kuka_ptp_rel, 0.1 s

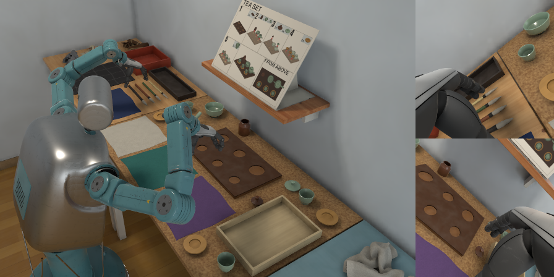R joints 152 67 -79 117 96 -101 51, 500 -300 250, 0 0 -100, 100 0 0, 96, tips 15 -12 123, 21 106 124, 4 106 125. L joints 140 80 -84 107 82 -89 34, 560 439 173, 0 0 -100, -98 -17 0, 96, tips 15 12 123, 21 -106 124, 4 -106 125. Torso joints 57. Base. Camera -74 -1226 1098, 43 68 -59, 85 -53 1

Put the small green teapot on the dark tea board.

SET_base({forward 2.6, left -3.6, turn_left 0.01})
